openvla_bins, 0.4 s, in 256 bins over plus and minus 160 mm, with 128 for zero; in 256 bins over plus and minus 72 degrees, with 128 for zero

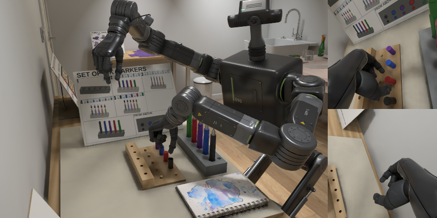R -159 -96 900, 1 94 35, -46 31 -83, 17, tips 15 25 124, 15 69 126, 6 44 74, -10 40 66, -21 39 60. L 6 131 977, 1 94 35, 70 24 -67, 17, tips 15 -25 125, 15 -69 125, 7 -44 74, -10 -41 66, -21 -39 59. Base. Camera 536, -2 -94 -35

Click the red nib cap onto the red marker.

128 128 128 128 128 128 45 128 128 128 128 128 128 128 128 128 128 128 128 128 128 128 128 144 134 128 128 128 4 128 118 128 129 137 128 128 128 128 128 128 128 128 128 128 128 128 128
